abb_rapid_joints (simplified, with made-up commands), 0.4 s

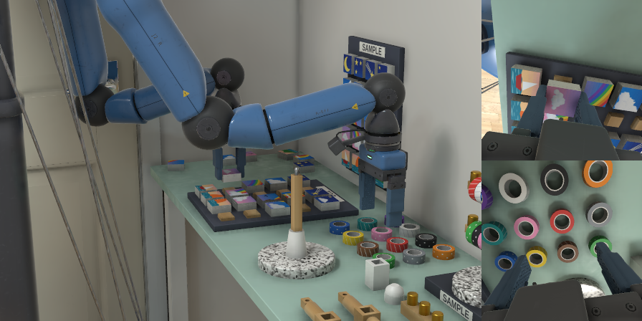R joints 17 23 82 0 -105 -17, 549 -362 77, 0 0 -100, 0 -100 0, 94. L joints -30 0 110 0 -110 118, 383 40 63, 1 0 -100, 100 -4 1, 41. Torso joints 709. Base. Camera -149 -1628 568, 31 91 -26, 95 -32 -1
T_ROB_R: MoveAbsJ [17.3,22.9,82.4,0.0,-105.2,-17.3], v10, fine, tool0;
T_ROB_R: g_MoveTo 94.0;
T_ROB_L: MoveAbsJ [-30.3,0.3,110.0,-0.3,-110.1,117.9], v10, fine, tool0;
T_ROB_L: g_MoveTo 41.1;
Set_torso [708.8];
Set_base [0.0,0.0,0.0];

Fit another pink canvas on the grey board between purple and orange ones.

T_ROB_L: MoveAbsJ [-30.2,0.1,109.5,-0.3,-109.4,118.0], v10, fine, tool0;
T_ROB_L: g_MoveTo 31.3;
Set_base [0.0,-0.2,0.0];
